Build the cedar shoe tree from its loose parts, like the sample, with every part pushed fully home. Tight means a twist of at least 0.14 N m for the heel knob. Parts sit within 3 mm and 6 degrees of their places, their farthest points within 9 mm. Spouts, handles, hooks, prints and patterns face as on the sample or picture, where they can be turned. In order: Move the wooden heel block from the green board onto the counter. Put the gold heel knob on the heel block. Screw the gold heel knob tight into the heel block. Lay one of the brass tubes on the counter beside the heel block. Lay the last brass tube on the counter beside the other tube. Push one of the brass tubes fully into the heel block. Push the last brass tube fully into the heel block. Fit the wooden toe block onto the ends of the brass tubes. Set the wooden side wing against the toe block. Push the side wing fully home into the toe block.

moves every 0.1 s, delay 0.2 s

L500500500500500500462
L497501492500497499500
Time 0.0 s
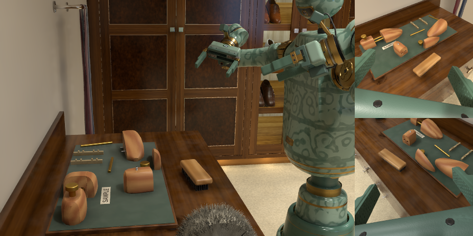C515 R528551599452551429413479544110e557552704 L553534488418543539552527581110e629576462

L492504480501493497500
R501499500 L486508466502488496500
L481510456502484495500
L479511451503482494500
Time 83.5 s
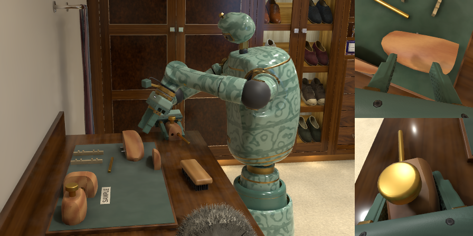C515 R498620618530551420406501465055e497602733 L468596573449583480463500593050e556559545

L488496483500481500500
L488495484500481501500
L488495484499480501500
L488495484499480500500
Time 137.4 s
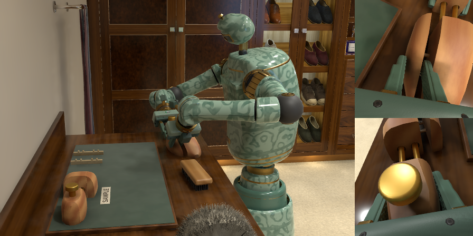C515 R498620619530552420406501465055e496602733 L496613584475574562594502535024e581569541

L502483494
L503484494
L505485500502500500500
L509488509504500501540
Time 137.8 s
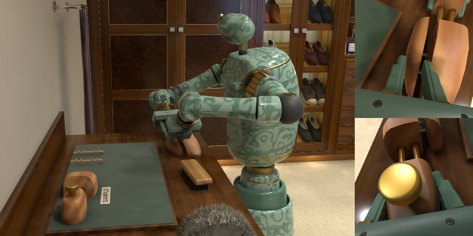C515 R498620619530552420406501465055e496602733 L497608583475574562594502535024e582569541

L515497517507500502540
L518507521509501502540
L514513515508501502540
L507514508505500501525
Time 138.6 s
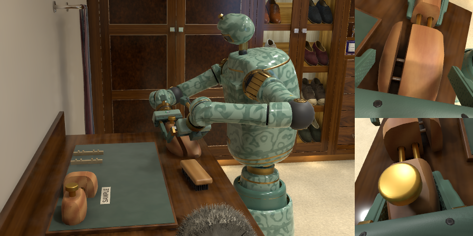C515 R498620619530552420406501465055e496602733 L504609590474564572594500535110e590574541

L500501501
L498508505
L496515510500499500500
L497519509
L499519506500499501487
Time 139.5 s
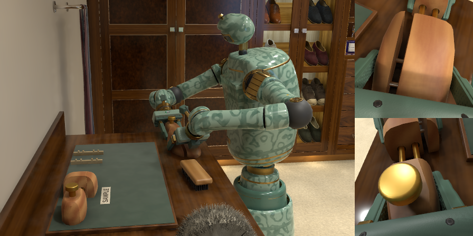C515 R498620619530552420406500465055e496602733 L503618593472564571593500536099e589573541

hold
L503501501500500500460
L502501501500500500460
L501501501500500499460
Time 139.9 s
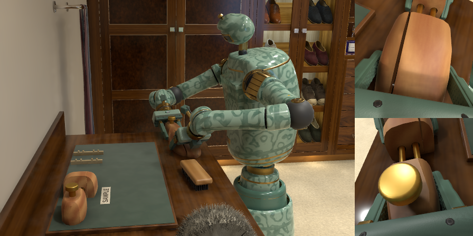C515 R498620619530552420406501465055e496602733 L504618594472564571593500536090e590573541

L501501501500500499460
L501501501500500499460
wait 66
L500500500500500500500
hold
hold
hold
hold
hold
hold
hold
hold
R501499500500500500520 L500500500500500500516
hold
hold
R500500500
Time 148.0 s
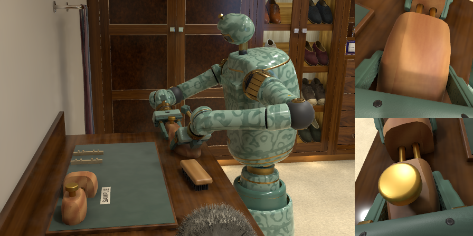C515 R498620619530552420406501465057e496602733 L504618594472564571593501536088e590573541

R499498502 L502497498
R497491510 L505491491
R494482518 L508483484
R492472523 L510473479
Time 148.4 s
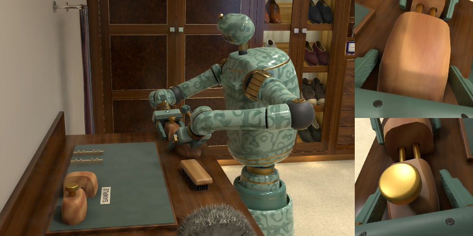C515 R498619619530552420406501465075e496602733 L505617593472564571593500536104e590574541

R491465524 L510466476
R492460523 L508461477
R494461519 L507461481
R495466515 L506466486500501499500
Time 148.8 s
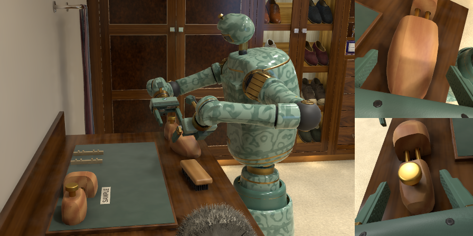C515 R494607629530552420406500466075e493596741 L509605583472564571593500537104e596575542

R496474511 L504474489
R498487506 L502486494
hold
R501499500
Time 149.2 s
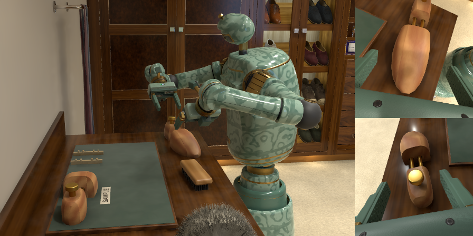C515 R492594634530552420406501466075e491588746 L511593578472564571593500536104e596574542

hold
hold
hold
hold
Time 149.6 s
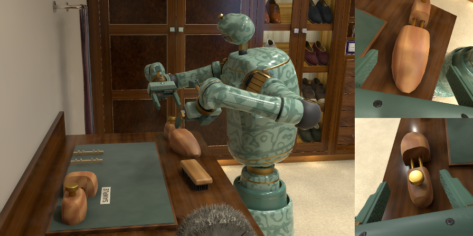C515 R492593635530552420406501465075e491588746 L511592578473564572593500536104e596574542

hold
hold
hold
hold
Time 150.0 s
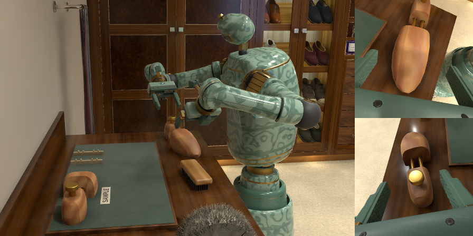C515 R492593635530552420406501465075e491588746 L511592578473564572593500536104e596574542

done
